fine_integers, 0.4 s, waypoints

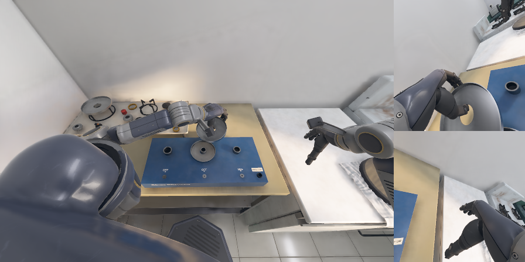R 514 -198 209, 0 0 -100, 100 0 0, 96, tips 15 -12 123, 21 106 124, 4 106 125, -13 107 122, -28 104 102. L 516 146 170, 35 -15 -93, -85 36 -38, 45, tips 15 -16 124, 24 -76 125, 7 -76 125, -10 -43 56, -22 -42 51. Base. Head 28 50. Camera 102 37 610, 56 30 -77, 47 -88 0
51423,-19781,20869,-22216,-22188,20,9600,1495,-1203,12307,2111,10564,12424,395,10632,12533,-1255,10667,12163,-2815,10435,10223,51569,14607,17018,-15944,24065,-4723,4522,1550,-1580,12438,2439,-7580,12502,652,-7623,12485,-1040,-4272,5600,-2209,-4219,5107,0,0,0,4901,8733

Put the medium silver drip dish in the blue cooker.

51417,-19808,20873,-22219,-22194,28,9600,1492,-1200,12307,2112,10562,12425,393,10631,12533,-1256,10666,12164,-2816,10434,10224,50691,2817,15895,-12715,26031,-5706,3006,1569,-2769,12291,2296,-6959,12438,642,-7222,12396,-1061,-4297,5596,-2170,-4223,5103,6,-8,4,4871,8729
